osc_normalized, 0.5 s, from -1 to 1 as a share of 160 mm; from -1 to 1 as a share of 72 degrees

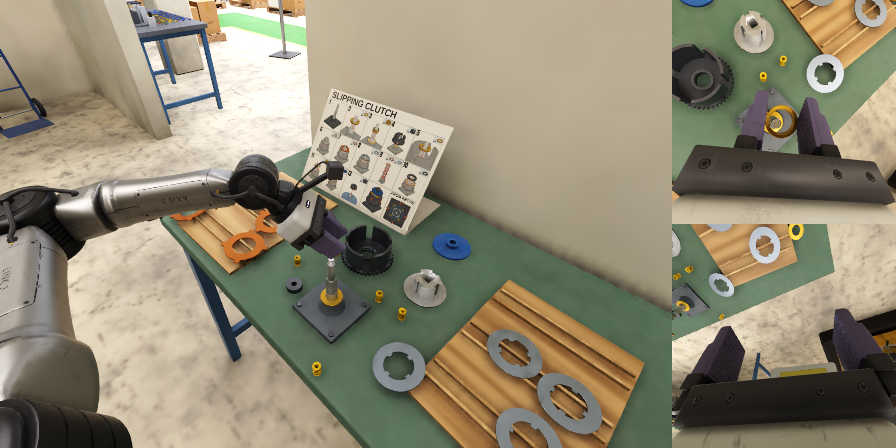R 534 1 437, 0 0 -100, 0 -100 0, 94. L 422 439 208, 58 -44 -68, -60 -80 1, 33. Base. Camera 203 72 617, 39 65 -65, 86 -52 0

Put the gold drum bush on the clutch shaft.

[0.000, 0.000, 0.000, 0.000, 0.000, 0.000, -1.00, -0.007, 0.016, -0.365, 0.008, 0.003, 0.005, 0.52, 0.000, 0.000, 0.000]
